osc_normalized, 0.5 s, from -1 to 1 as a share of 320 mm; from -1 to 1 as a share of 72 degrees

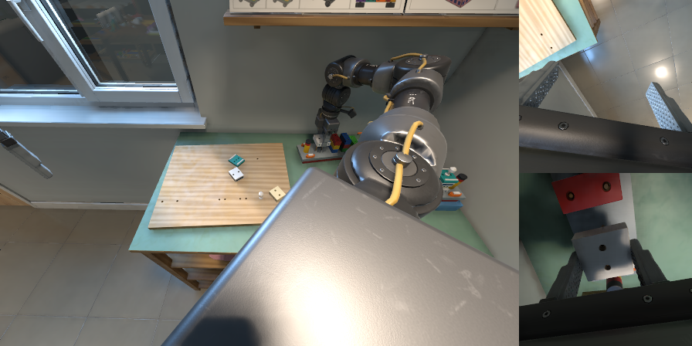R 288 -745 102, 0 0 -100, -72 69 0, 57. L 517 57 411, 0 0 -100, 0 100 0, 110. Base. Head -52 50. Camera 97 -61 662, 39 -50 -77, -79 -62 0

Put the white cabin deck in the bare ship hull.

[-0.002, 0.001, -0.133, 0.000, 0.000, 0.000, 0.07, 0.000, 0.000, 0.000, 0.000, 0.000, 0.000, -1.00, 0.000, 0.000, 0.000, 0.000, 0.000]
